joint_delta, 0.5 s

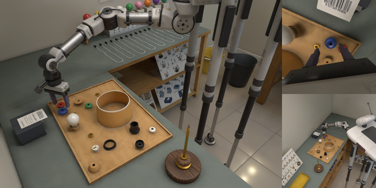R joints 17 94 -112 63 -75 72 -19, 869 144 74, 0 2 -100, 88 -47 -1, 64. Torso joints 667. Base. Camera 580 1016 762, -10 -78 -61, -99 14 -3

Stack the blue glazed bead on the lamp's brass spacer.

R490479489477488486494500 B500500500
